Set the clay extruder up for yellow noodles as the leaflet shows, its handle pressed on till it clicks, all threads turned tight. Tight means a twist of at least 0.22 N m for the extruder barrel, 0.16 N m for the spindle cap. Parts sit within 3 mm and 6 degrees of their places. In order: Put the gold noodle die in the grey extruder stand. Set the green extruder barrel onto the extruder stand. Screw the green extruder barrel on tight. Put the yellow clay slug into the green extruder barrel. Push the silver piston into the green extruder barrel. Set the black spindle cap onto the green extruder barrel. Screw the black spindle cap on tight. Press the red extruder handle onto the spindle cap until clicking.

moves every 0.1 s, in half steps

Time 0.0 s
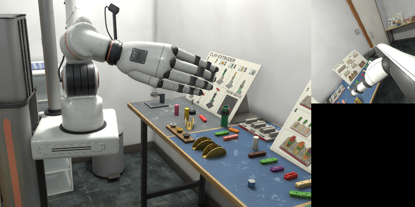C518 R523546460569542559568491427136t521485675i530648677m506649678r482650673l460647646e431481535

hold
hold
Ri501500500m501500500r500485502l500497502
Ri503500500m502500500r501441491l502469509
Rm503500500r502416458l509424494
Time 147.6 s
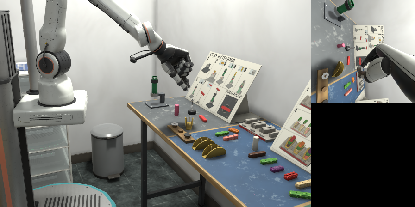C518 R532589585555580476539501592005t521549677i522586678m509564589r486560580l469559572e402481587

R451490594504482500500
R451488594504480502500
R453488592502478502500
R453488594502480500500
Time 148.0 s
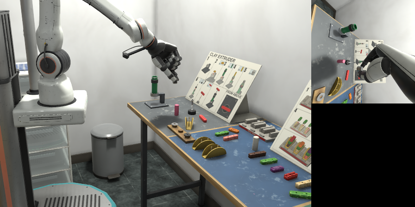C518 R522587606557580485525501597005t521549677i522586678m509564589r486560580l469559572e392480590

R453486596502480500500
R455484594502480502500
R457482595502480502500
R457482593502480502500
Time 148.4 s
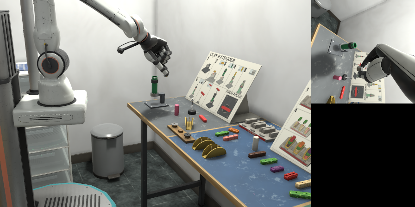C518 R512583627559580493511501599005t521549677i522586678m509564589r486560580l469559572e384480590

R455482588502480502500
R457484581502482502500
R457486571504484502500
R464496557504486502500
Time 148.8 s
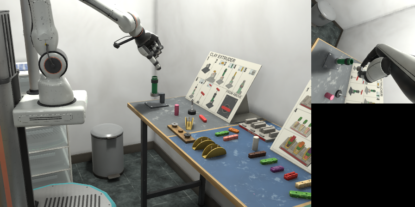C518 R502580646559581500499501600005t521549677i522586678m509564589r486560580l469559572e379481588

R473506539502490500500
R483516523502494500500
R494520510
R500516500
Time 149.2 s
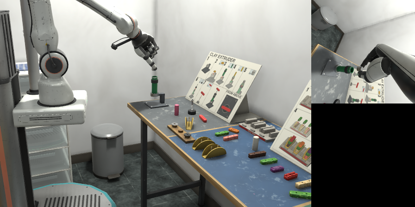C518 R498583652559581503494501600005t521549677i522586678m509564589r486560580l469559572e380481587

hold
hold
hold
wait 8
R500502498t502511497
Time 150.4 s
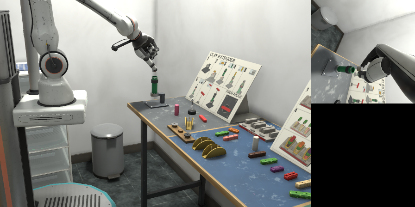C518 R498584652559581504494500600005t521549677i522586678m509564589r486560580l469559572e381480588

hold
hold
hold
R504510492500498502500
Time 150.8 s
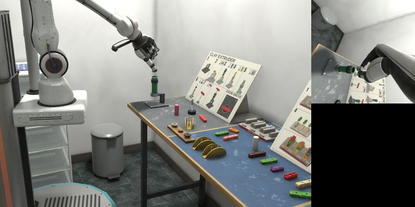C518 R498585652559581504494500600005t522549677i522586678m509564589r486560580l469559572e381480588

R508522488502498502500
R506526490502500502500
R502522494
R500516498
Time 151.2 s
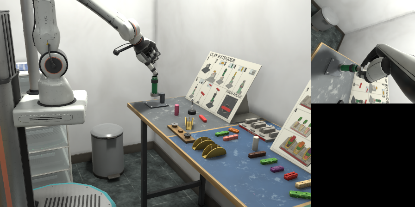C518 R500590650557582505493499600005t522549677i522586678m509564589r486560580l469559572e386480589

R500512498
R498510500
R498510500
hold
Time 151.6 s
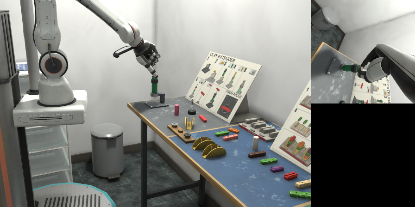C518 R500593651557582504493499600005t522549677i522586678m509564589r486560580l469559572e387480590

R500500498
hold
hold
Rt501508498i501492498
R500498498t500503499i500497499
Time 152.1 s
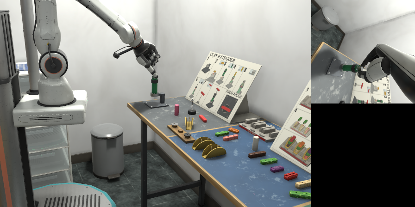C518 R500593650557582505493499600005t522549677i522586678m509564589r486560580l469559572e387480590

Rt500499500i500501500
Rt500499500i500501500
Rt500498500i500502500
Rt500498500i500502500
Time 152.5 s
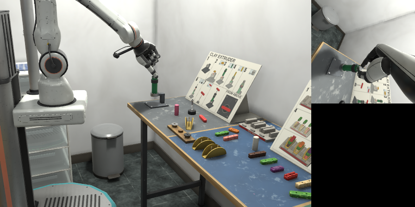C518 R500593650557582505493499600007t522547677i522588678m509564589r486560580l469559572e387480590

Rt500493500i499506500m500499502r500499502l500499502
Rm500501505r500496504
Rm500500507r500498508l501497507
Ri500500499m500499505r500499506l501499504
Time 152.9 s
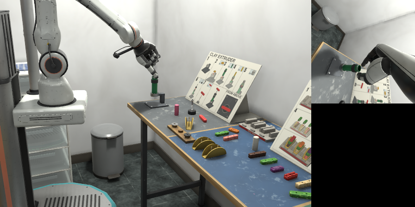C518 R500593650557582504493499600016t522541677i521593678m509564593r486558582l469558574e387480590

R500496500t500499500i500499500m500498509r500500504l502497505
R500484498r500500503l501498504
R502470496m499500507r500500503l501498504
R510464492i500499500r500500503
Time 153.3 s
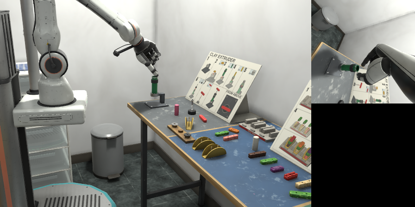C518 R500589650557582505493499600016t522540677i521594678m509562603r486557590l470554582e385480589

R520468487m500500503r500500503l500500502
R523476485r500500503l500501502
R523484485m500500501
R512492490
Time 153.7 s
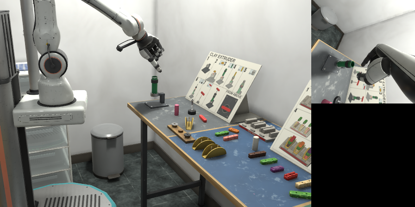C518 R504584648557582505493499600016t522540677i522593678m509562605r486557593l470555584e386480590

hold
hold
hold
Rt499494501i500508502m499500506
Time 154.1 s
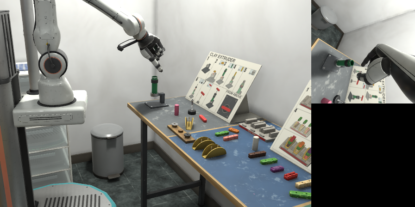C518 R505584647557582505493499600016t522540677i522593678m509562605r486557593l470555584e386480590

Rt499478503i501523503m499502527
Rt500461502i505539502m497531559
Rt501457499i510542498m497577563
Rt501466496i508528497m500573541
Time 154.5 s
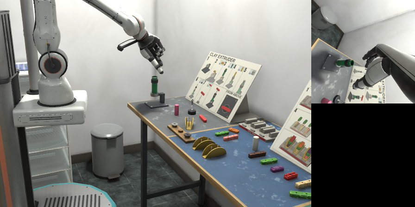C518 R505584647557582505493499600107t522497678i529639680m505612675r486557593l470555584e386480590

Rt500481496i507516496m503548511
Rm503523500
hold
hold
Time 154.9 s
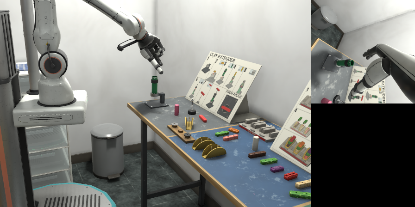C518 R505584647557582505493499600136t521485675i534649677m509648678r486557593l470555584e386480590

R500478500t500503501i500497501m500495500
R506460498t500508501i500492501m500488500
R532472487498502504500t500513501i500489501m500488500
R565500472496504510500t500513500i500489500m500488500
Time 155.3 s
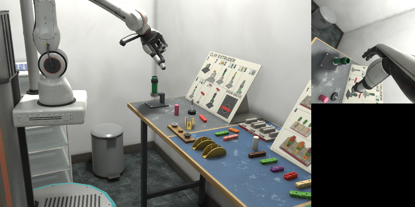C518 R510579645556583503494500600121t522495677i533639678m509637678r486557593l470555584e387480590

R585520465495504516500t500511500i500489500m500488500
R595524461497506518500t500512500i500489500m500488500
R599522464501506524500t500514500i500489500m500488500
R599520466503508528500t500512500i500489500m500488500
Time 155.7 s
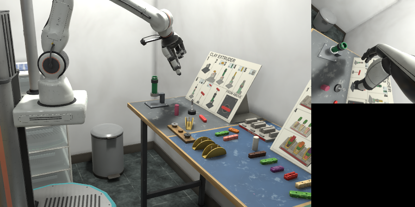C518 R530584638540591501497500600090t522511677i533624678m508621678r486557593l470555584e412483593

R591526461505510530500t500511500i500489500m500488500
R586532457505512532500t500510500i500489500m500488500
R576538451503512530500t500510500i500489500m500489500
R564542448501514530500t500509500i500489500m500495500
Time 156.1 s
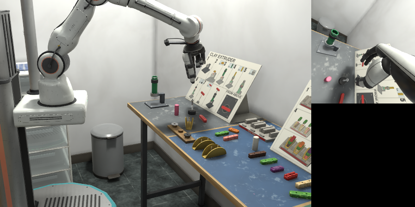C518 R547593628516599501506498600063t522524677i533610678m508606678r486557593l470555584e439496592

R550546450501514526500t500502500i500495500m501496500
R538548455499512522500t500502500i500496500
R521546469499508514500t500499500m500499500
R509544484500504506500t500504499i500496499m500499499r500500499l500501499
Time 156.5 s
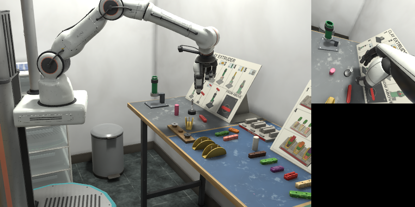C518 R554604619499600501514499599057t522526677i533605678m509604678r486557593l470555584e455510588

R500534496t500503500i500499500m499500500r500500501l500500501
R500524500t500503500i500498500m500498500r499500500l501500500
R498510500t500500501i500501500m500500501r500500501
R498502500
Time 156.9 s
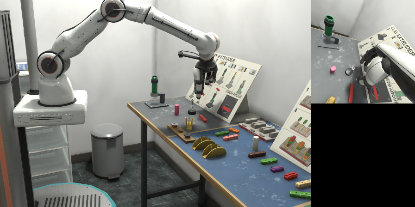C518 R554609619499600500514500599053t522529677i533603678m509603678r486557594l470555584e457512588

Rm500501500
hold
hold
R482500501
R468508503
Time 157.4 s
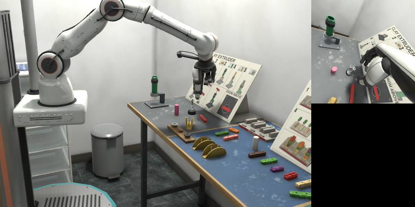C518 R553609619500600500514500599054t522528677i533604678m509604678r486557594l470555584e456511588

R468528505
R476550503
R486562501
R494562500
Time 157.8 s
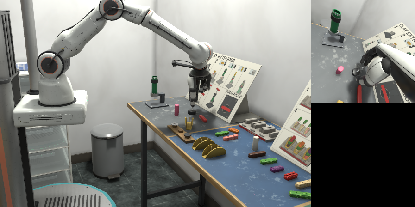C518 R548620620500600500514500599054t522528677i533604678m509604678r486557594l470555584e455510589

R498554500
R498544500
R498530500
R498522498
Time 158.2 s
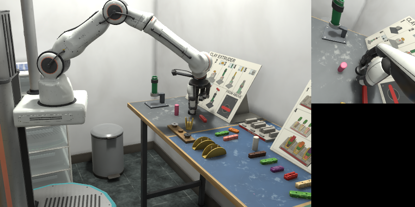C518 R548630620499600500514500599054t522528677i533604678m509604678r486557594l470555584e459514588

hold
R498500500
hold
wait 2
Rt500507499i500496500m500495500
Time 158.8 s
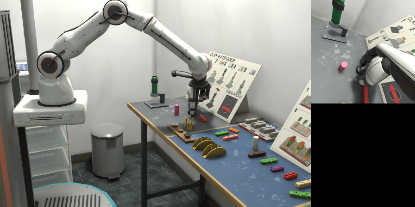C518 R548631620500600500514500599054t522528677i533604678m509604678r486557594l470555584e459514588

hold
Ri500496500m500495500
Rt500503500i500496500m500495500
Rt500502500i500496500m500495500
